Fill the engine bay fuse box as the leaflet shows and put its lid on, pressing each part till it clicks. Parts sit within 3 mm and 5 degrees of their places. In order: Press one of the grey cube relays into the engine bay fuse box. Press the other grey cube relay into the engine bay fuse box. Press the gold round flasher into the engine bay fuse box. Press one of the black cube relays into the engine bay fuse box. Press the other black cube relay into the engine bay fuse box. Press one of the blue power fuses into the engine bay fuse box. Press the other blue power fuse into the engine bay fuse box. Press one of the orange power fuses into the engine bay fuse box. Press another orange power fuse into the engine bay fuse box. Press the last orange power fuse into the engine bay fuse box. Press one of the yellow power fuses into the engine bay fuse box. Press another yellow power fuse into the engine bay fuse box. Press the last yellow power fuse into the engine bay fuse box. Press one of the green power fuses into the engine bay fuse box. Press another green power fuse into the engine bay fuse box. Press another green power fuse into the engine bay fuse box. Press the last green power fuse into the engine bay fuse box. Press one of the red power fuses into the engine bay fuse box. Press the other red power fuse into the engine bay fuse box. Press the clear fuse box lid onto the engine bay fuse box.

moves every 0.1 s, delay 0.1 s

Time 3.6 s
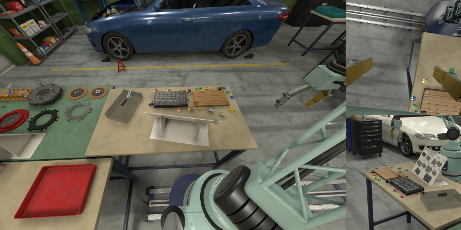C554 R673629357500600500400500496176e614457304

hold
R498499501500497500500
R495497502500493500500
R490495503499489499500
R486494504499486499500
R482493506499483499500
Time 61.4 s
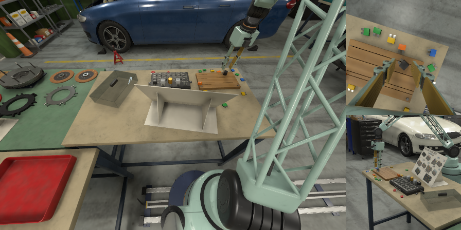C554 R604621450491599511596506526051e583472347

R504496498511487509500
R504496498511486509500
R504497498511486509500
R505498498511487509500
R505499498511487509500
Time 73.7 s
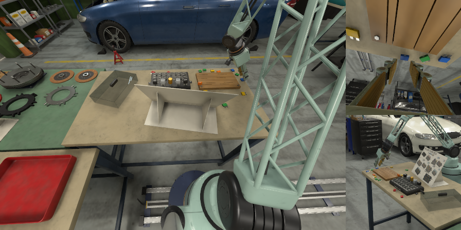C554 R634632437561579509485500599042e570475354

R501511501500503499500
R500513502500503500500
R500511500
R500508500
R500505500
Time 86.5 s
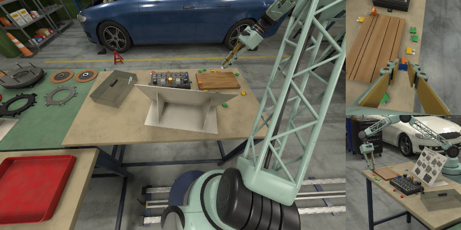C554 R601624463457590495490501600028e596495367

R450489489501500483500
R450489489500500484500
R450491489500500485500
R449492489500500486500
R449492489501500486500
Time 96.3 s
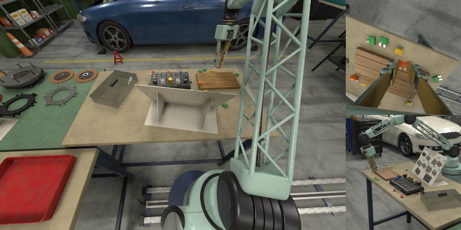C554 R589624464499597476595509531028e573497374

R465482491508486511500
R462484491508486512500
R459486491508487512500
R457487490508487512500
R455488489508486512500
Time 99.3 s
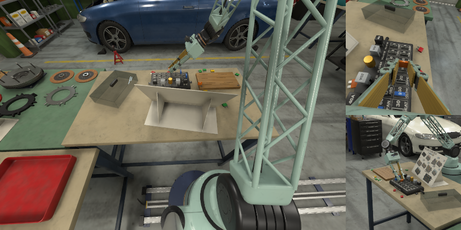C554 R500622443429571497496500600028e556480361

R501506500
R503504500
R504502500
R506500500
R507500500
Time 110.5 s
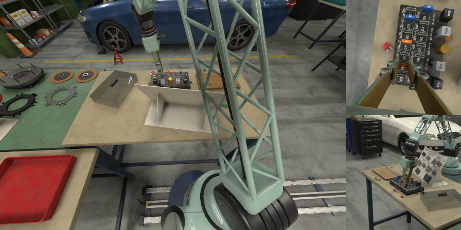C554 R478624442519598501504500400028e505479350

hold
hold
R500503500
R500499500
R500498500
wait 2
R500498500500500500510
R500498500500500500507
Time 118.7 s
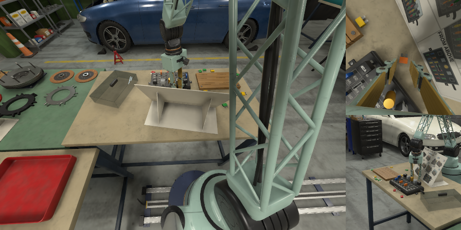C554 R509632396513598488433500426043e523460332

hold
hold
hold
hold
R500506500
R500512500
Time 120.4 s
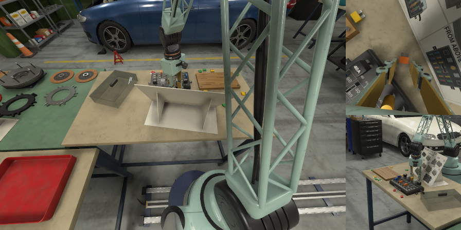C554 R509638396513599489434500425034e522463335

R500501500500500500489
hold
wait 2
R500499500500500500494
R501489501501499502500
R501477502502497504500
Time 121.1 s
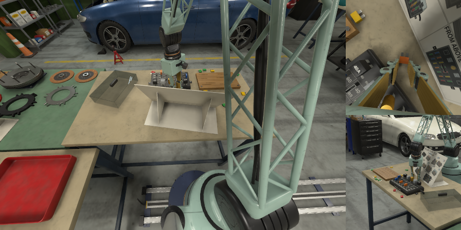C554 R509638396513599489434500425028e523462334

R501465505503494508500
R501461510504492512500
R503458514504490514500
R504459517504490516500
R504463520504490516500
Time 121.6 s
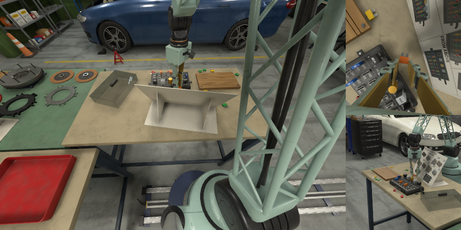C554 R509618401496600497445495417028e535452320

R505466522505490516500
R504472524505489516500
R505477524505489516500
R505483525505490516500
R505489524506490516500
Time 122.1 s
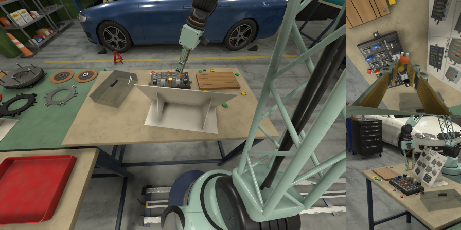C554 R512603412469595501465490407028e547450319

R505495525506490516500
R505501523506490516500
R505508522506490516500
R504514521506490516500
R503521519505490517500
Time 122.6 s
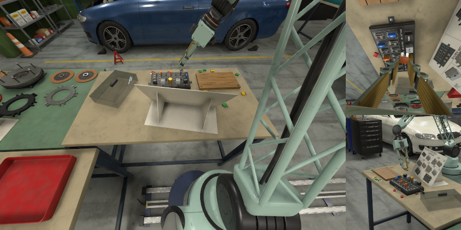C554 R514602424445584502486493401028e557458333

R503525516505490516500
R503527512505491515500
R502526508504493512500
R501523504503496508500
R500518501
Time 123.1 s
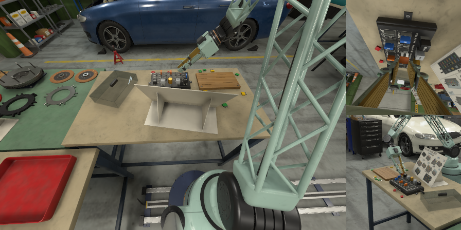C554 R516615431427568497504499400028e567474353

R500510499
hold
R500500500
hold
hold
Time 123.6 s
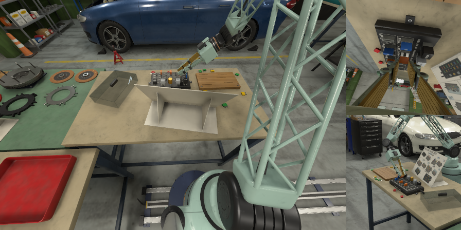C554 R516619431426567498504500400028e567475354

R500503500
R500506500
R500507500
R501506500
R503503500
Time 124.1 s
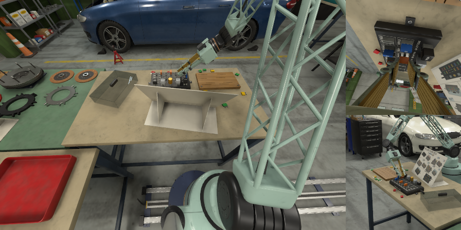C554 R516621431425567497504500400028e568476356

R505502500
R508501501
R509500501
R510501501
R509501500500500498490
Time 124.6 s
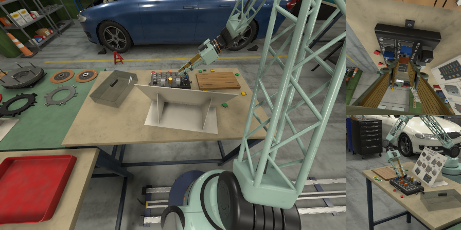C554 R518621431425566497504500400029e570477356

R507503500
R503504500
R502506500500500499500
R501508500
R500510500
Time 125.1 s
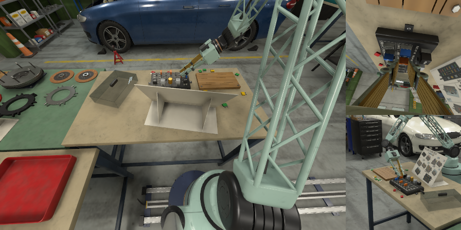C554 R520622431425566497504500400028e571477356

R499513500
hold
R500508500
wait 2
R499503500
R499499500
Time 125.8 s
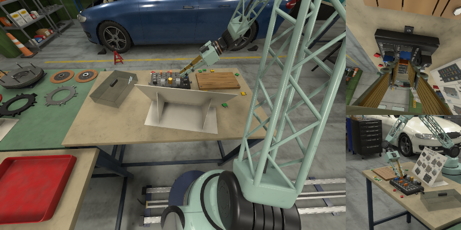C554 R520623431424565498504500400028e571478357

R499498500
hold
hold
R500498500500500501510
R500498500500500500507
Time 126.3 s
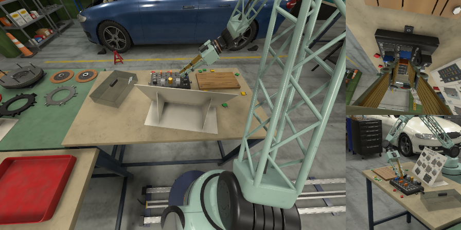C554 R520623431426567497504500400028e570477356

hold
hold
R501500500
R501491500
R502483501499502500500
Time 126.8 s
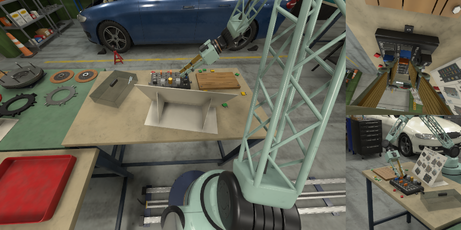C554 R520622431426567497504500400035e570476355

R506485503498508497500
R510493505496513495507
R515497507495515495500
R519500510495516494500
R522500511495517493500
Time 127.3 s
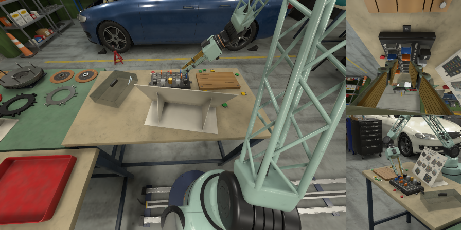C554 R525617434430572506485494401042e570470348

R524501512495517493500
R527503514495517493500
R529504515495517493500
R530504515494517493500
R532505516494517492500
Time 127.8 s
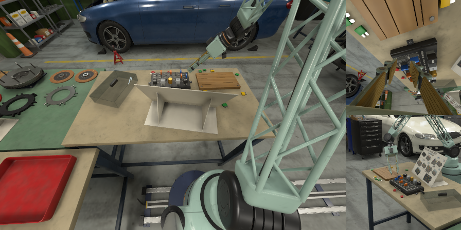C554 R539618440442580518455487412042e572467343

R532506517495517492500
R533507517495517492500
R534508516495517492500
R533508517495517492500
R532509516495517492500
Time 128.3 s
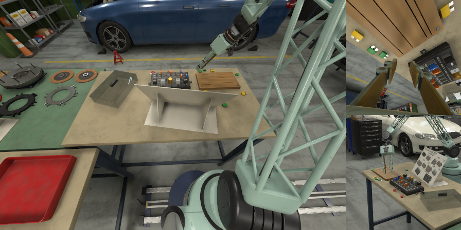C554 R556621449458588524429485431042e573467344

R532509516495517492500
R531509516495517492500
R529509515495517491500
R526510514495517491500
R524510512495517492500
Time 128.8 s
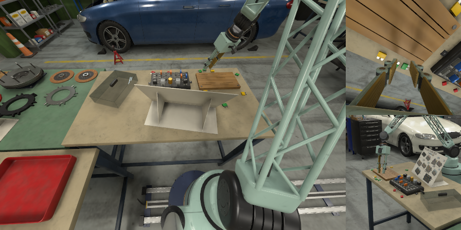C554 R573626457476594524410488457042e574471349

R523510512495517492500
R520510510495516492500
R515509508496515492500
R512507506497513493500
R507504504498509494500
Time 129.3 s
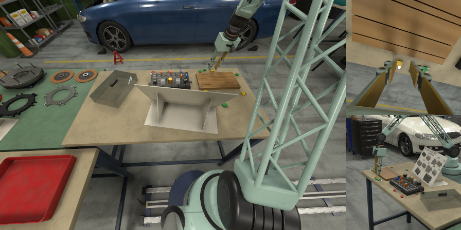C554 R583631462493598520401496486042e572476354

R504504502498506496500
hold
R501501500
R500500500500500499500
hold
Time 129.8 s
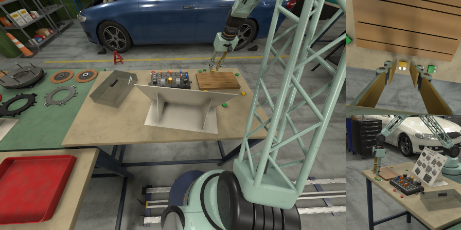C554 R585632463498598518400500493042e570477356

R500500500
R501501500
R500506500
R500511500
R500513500
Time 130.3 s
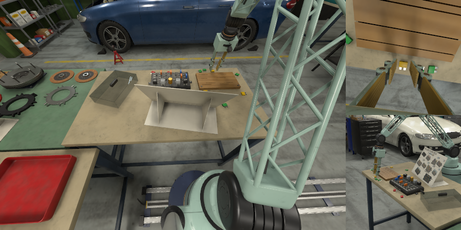C554 R585634463499598517400500493042e571478357

R500511500
R500507500
R500505500
hold
hold
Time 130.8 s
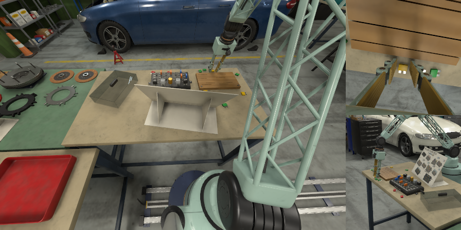C554 R585638463499598517400500493042e571479359

R500501500500500500490
R500501500500500500490
R500501500500500500490
R500501500500500500490
hold
hold
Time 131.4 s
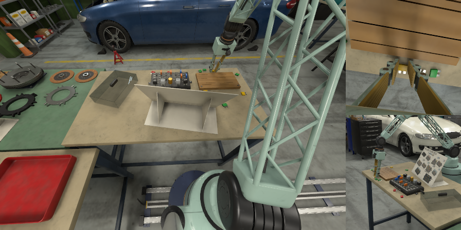C554 R585638463499598517400500493029e571479359

R500499500
R499492499499502501494
R497484498498505502500
R492479496495508504500
R486480495492512506500
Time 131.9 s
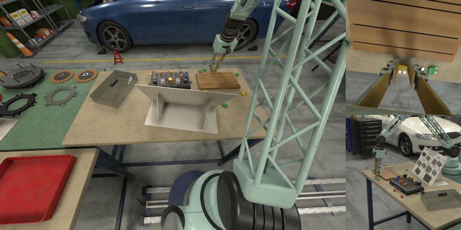C554 R583632462497599515400497500028e570477357

R481481493491514508500
R478481491490514509500
R475482489490514509500
R472483489490515509500
R469484487490515509500
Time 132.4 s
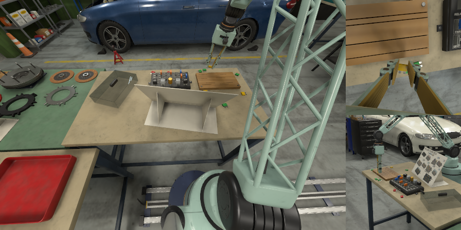C554 R572622457486599502405486528028e568477356

R468484486490515510500
R466486486490515510500
R465486485491515510500
R463487485491515510500
R463488484490514510500
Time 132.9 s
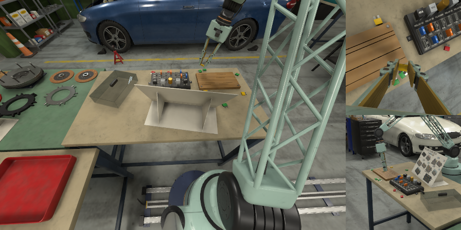C554 R554614450471596493419480556028e565474354

R462490485490514510500
R461492484490515510500
R462493484490515510500
R463495485491515510500
R464497485491515510500
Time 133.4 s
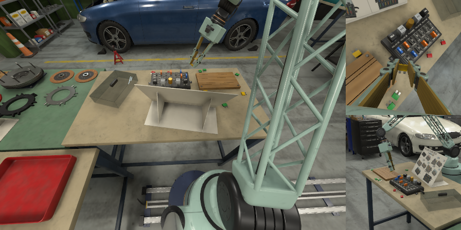C554 R534610442455589488441481578028e562472352

R465498485491515510500
R467500486491515510500
R469502487490515510500
R471504488491515510500
R473506489491515510500
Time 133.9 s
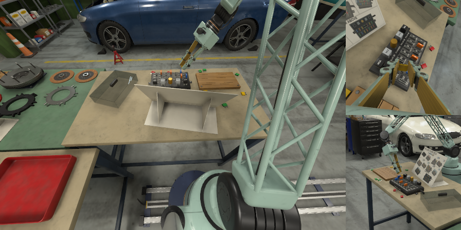C554 R517611435439579490468487594028e561471351

R476508490491515509500
R480510492491515509500
R485510494492513508500
R489511495494511507500
R493513497496507504500
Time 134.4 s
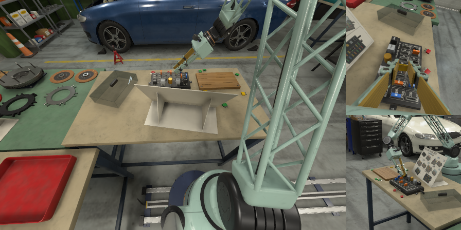C554 R508615431427568496493499600028e562473353

R497514499
R500509500
R500503500500500500500
hold
R500500500
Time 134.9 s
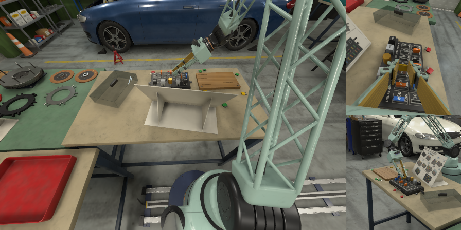C554 R507619431426567497495500600028e562475355

hold
R500504500
R500507500
R500507500
R501505500
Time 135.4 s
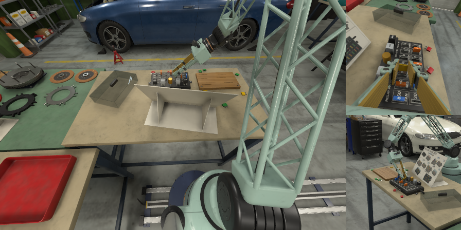C554 R507621430426567496495500600028e562476356

R503503500
R505502500
R507501500
R509500500
R511501500
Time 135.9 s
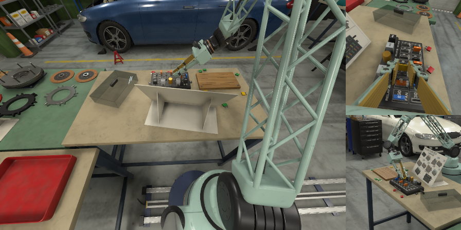C554 R508621431425566497495500600028e564476356

R511501500500501498490
R508502501
R505504501
R502506501
R501508500
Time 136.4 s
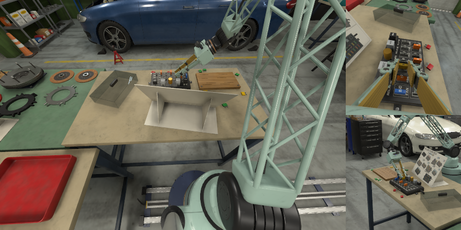C554 R511622431425566497496500600028e565477357

R501510500
R500512500
R500512500
hold
hold
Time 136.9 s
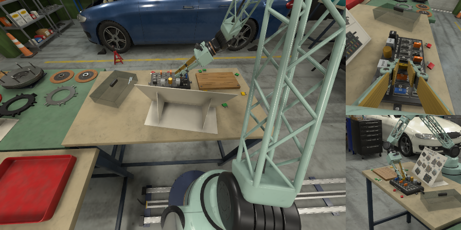C554 R511624431425566497496500600028e565478358

R500503500
R500499500
R500498500
hold
hold
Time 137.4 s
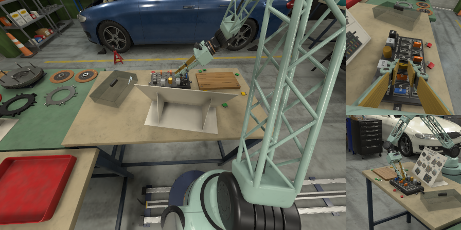C554 R511624431426567497496500600028e565477357

R500498500500500500510
R500498500500500500507
hold
R501499500
hold
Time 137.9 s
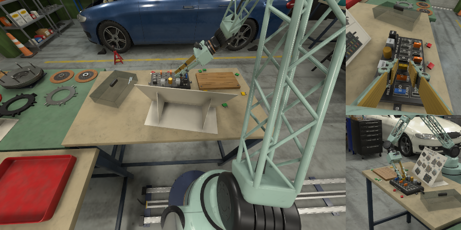C554 R511623431426567497496500600035e564477357

hold
R501495499
R502484499500500498500
R513479496500500494500
R528482492500500488500
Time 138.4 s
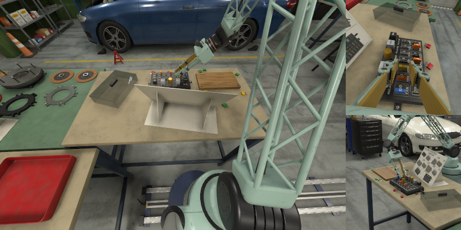C554 R513618430429570497496500600035e564473352

R543489488500501485507
R550493486500501484500
R553497485499501484500
R555500485499500485500
R555502485499500485500
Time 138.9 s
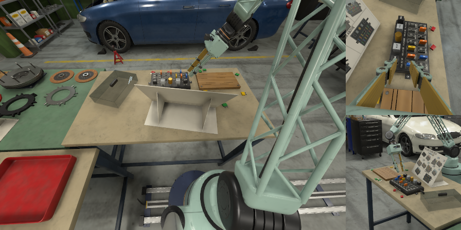C554 R538615423448585499499500600042e568462338

R555504485499500486500
R554504485499500486500
R554506485499500486500
R554506485499500486500
R555508485499501486500
